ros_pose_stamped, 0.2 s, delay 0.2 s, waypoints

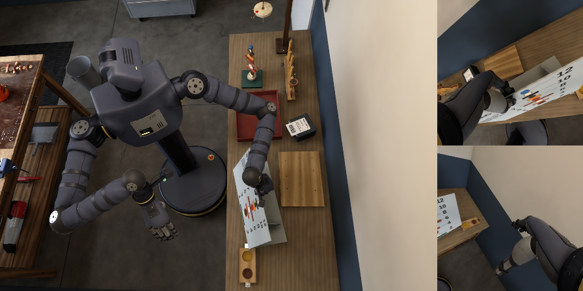R 497 -74 1362, 0 0 -100, 100 0 0, 96, tips 15 -12 123, 21 106 124, 4 106 125, -13 107 122, -28 104 102. L 502 285 1091, -7 -37 -93, -18 -91 38, 0, tips 15 -40 124, 23 -51 125, 6 -53 125, -10 -42 56, -22 -41 51. Camera 783 125 2424, -39 7 -92, 43 90 -12
right_pose: {position: {x: 0.4970, y: -0.0742, z: 1.3624}, orientation: {x: -0.707, y: -0.707, z: 0.001, w: 0.000}}
right_gripper: {position: 0.0960}
right_thumb: {thumb_x: 0.0149, thumb_y: -0.0120, thumb_z: 0.1231}
right_index: {index_x: 0.0211, index_y: 0.1056, index_z: 0.1242}
right_middle: {middle_x: 0.0039, middle_y: 0.1062, middle_z: 0.1253}
right_ring: {ring_x: -0.0125, ring_y: 0.1067, ring_z: 0.1216}
right_little: {little_x: -0.0281, little_y: 0.1044, little_z: 0.1022}
left_pose: {position: {x: 0.5021, y: 0.2848, z: 1.0910}, orientation: {x: 0.977, y: -0.095, z: -0.016, w: 0.191}}
left_gripper: {position: 0.0000}
left_thumb: {thumb_x: 0.0148, thumb_y: -0.0401, thumb_z: 0.1239}
left_index: {index_x: 0.0234, index_y: -0.0514, index_z: 0.1255}
left_middle: {middle_x: 0.0060, middle_y: -0.0528, middle_z: 0.1252}
left_ring: {ring_x: -0.0097, ring_y: -0.0423, ring_z: 0.0561}
left_little: {little_x: -0.0219, little_y: -0.0414, little_z: 0.0507}

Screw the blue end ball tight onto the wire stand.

right_pose: {position: {x: 0.4971, y: -0.0742, z: 1.3625}, orientation: {x: -0.713, y: -0.701, z: 0.000, w: 0.000}}
left_pose: {position: {x: 0.4751, y: 0.2815, z: 1.0916}, orientation: {x: 0.968, y: -0.161, z: -0.030, w: 0.192}}
left_gripper: {position: 0.0001}
left_thumb: {thumb_x: 0.0194, thumb_y: -0.0710, thumb_z: 0.1076}
left_index: {index_x: 0.0191, index_y: -0.0353, index_z: 0.1177}
left_middle: {middle_x: 0.0045, middle_y: -0.0371, middle_z: 0.1164}
left_ring: {ring_x: -0.0098, ring_y: -0.0424, ring_z: 0.0559}
left_little: {little_x: -0.0214, little_y: -0.0410, little_z: 0.0515}
